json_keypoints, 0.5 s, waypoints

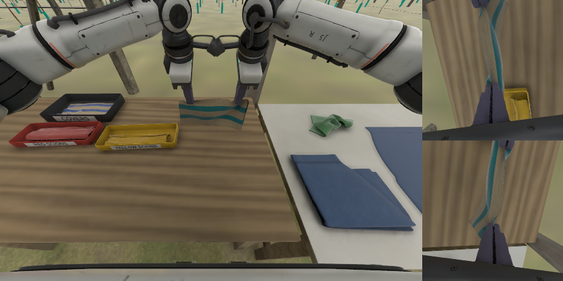R 586 -96 191, 31 0 -95, 95 0 31, 2. L 587 75 191, 31 0 -95, -95 0 -31, 2. Base. Head 0 49. Camera 148 0 471, 66 0 -75, 0 -100 0
{"right": {"points": [549.4, -96.2, 304.8, 575.7, -95.7, 187.2, 596.7, -95.7, 194.0]}, "left": {"points": [550.0, 75.0, 305.0, 576.6, 75.1, 187.5, 597.3, 75.2, 194.2]}, "base": [0.0, 0.0, 0.000], "head": [0.000, 0.851]}

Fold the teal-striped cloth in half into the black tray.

{"right": {"points": [528.9, -89.3, 323.2, 560.9, -89.6, 207.1, 579.6, -89.7, 214.0]}, "left": {"points": [529.6, 81.3, 323.5, 560.1, 81.2, 206.9, 581.8, 81.1, 214.8]}, "base": [0.0, -0.1, 0.000], "head": [0.002, 0.851]}
